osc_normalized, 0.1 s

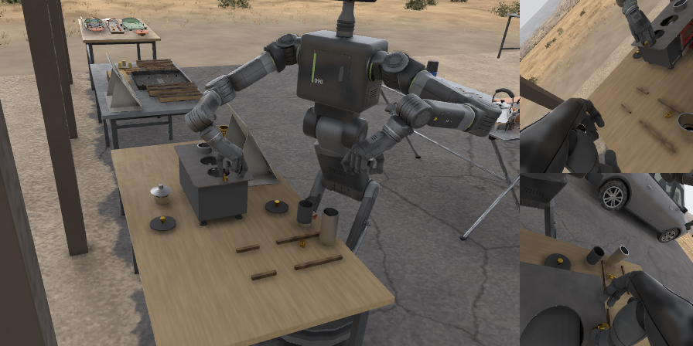R 488 -102 206, 1 0 -100, -50 87 0, 41, tips 13 15 125, 23 71 126, 6 71 125, -10 41 66, -21 39 60. L 449 339 341, 0 -1 -100, -70 71 0, 24, tips 17 -20 107, 16 -73 108, 6 -43 75, -10 -40 66, -22 -39 60. Base. Camera 1483 756 883, -72 -53 -45, -61 79 4

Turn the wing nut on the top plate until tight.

[-0.009, 0.023, 0.000, 0.000, 0.000, 0.000, 0.46, 0.003, 0.010, 0.000, 0.000, 0.000, 0.000, 0.000, 0.000, 0.000, 0.000, 0.000, 0.000, 0.000, 0.000, 0.000, 0.000, 0.000, 0.000, 0.000, 0.000, 0.000, 0.51, 0.000, 0.000, 0.000, 0.000, 0.000, 0.000, 0.000, 0.000, 0.000, 0.000, 0.000, 0.000, 0.000, 0.000, 0.000, 0.000, 0.000, 0.000]
